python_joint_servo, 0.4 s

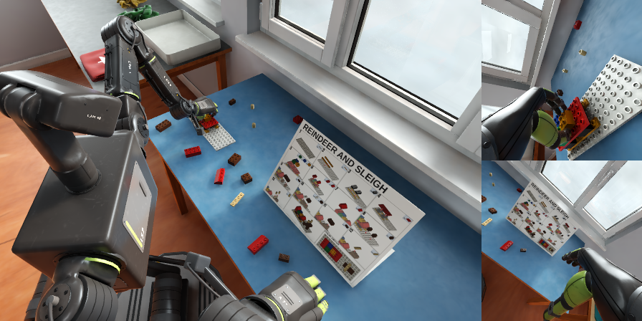R joints 108 72 -69 121 103 -83 19, 380 -243 337, 0 0 -100, 83 56 0, 96, tips 15 -12 123, 21 106 124, 4 106 125, -13 107 122, -28 104 102. L joints 14 118 -73 129 0 -57 107, 224 605 60, -11 51 -85, -87 -47 -17, 34, tips 13 -22 124, 24 -72 125, 5 -70 125, -10 -42 57, -22 -42 52. Torso joints 328. Base. Camera 316 -372 875, 3 66 -75, 100 -8 -2
right.servo_j([1.878, 1.263, -1.213, 2.110, 1.797, -1.457, 0.337])
right.gripper.move(0.096)
right.move_thumb(0.015, -0.012, 0.123)
right.move_index(0.021, 0.106, 0.124)
right.move_middle(0.004, 0.106, 0.125)
right.move_ring(-0.013, 0.107, 0.122)
right.move_little(-0.028, 0.104, 0.102)
left.servo_j([0.239, 2.056, -1.277, 2.251, -0.006, -0.987, 1.865])
left.gripper.move(0.034)
left.move_thumb(0.013, -0.022, 0.124)
left.move_index(0.024, -0.072, 0.125)
left.move_middle(0.005, -0.070, 0.125)
left.move_ring(-0.010, -0.042, 0.057)
left.move_little(-0.022, -0.042, 0.052)
torso.move(0.328)
base.move(0.000, 0.000, 0.000)

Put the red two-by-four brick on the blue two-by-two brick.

right.servo_j([1.878, 1.264, -1.213, 2.111, 1.797, -1.456, 0.336])
left.servo_j([0.262, 2.141, -1.278, 2.314, 0.010, -0.955, 1.867])
left.gripper.move(0.035)
left.move_thumb(0.015, -0.022, 0.124)
left.move_middle(0.006, -0.071, 0.125)
left.move_ring(-0.010, -0.040, 0.063)
left.move_little(-0.022, -0.040, 0.058)
